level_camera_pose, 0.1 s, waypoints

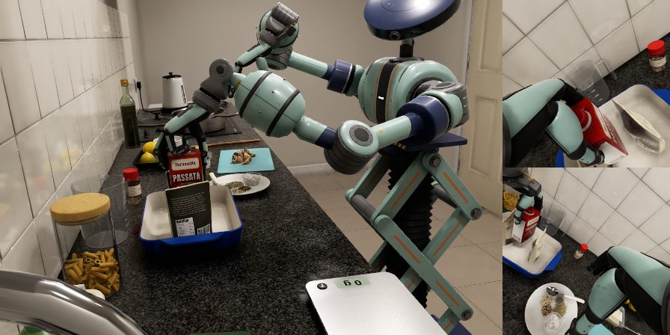R -8 161 1241, 0 100 0, -99 0 -16, 96, tips 15 -12 123, 21 106 124, 4 106 125, -13 107 122. L -169 276 962, 0 100 0, 98 0 18, 68, tips 15 -3 125, 23 -86 126, 6 -86 125, -10 -40 59. Camera 452, -2 29 96, 100 5 0
R498540560500600500401500484096t500500500i500500500m500500500r500500500 L458569490500600500598500518068t500500500i500500500m500500500r500500500

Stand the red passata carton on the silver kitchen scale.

L458552490499600500598501517054t501480500i499510500m500510499r500500498
